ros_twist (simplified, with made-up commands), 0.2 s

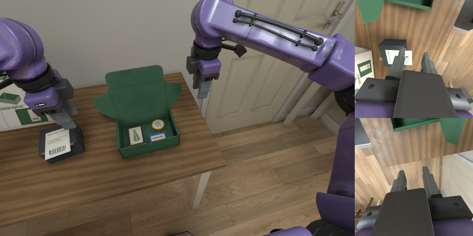R 510 -169 232, 6 1 -100, 100 7 6, 36. L 471 204 231, 7 0 -100, -100 -6 -7, 36. Base. Camera 124 -16 572, 64 -13 -76, -21 -98 0

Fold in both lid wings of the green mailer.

right_twist: {linear: {x: 0.243, y: 0.117, z: -0.004}, angular: {x: -0.01, y: 0.13, z: 0.04}}
right_gripper: {position: 0.036}
left_twist: {linear: {x: 0.228, y: -0.073, z: -0.005}, angular: {x: 0.00, y: 0.13, z: -0.04}}
left_gripper: {position: 0.036}
cmd_vel: {linear: {x: 0.000, y: 0.000}, angular: {z: 0.00}}
